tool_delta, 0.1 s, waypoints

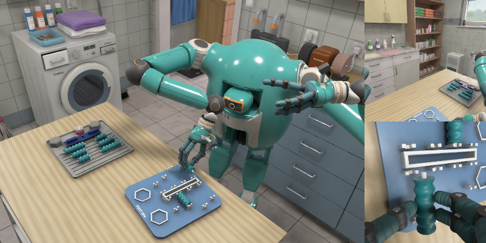R 47 780 876, -36 88 -32, -74 -48 -47, 19, tips 0 -18 145, 12 18 146, -12 18 146. L 254 402 728, -100 7 1, 2 3 100, 126, tips 0 75 145, 12 -74 147, -12 -74 147. Base. Camera 855, 2 56 83, 100 -3 0

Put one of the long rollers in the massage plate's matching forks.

R500500500500500500485t500505498i500496499m500496499 L500500500500500500500 B500500500
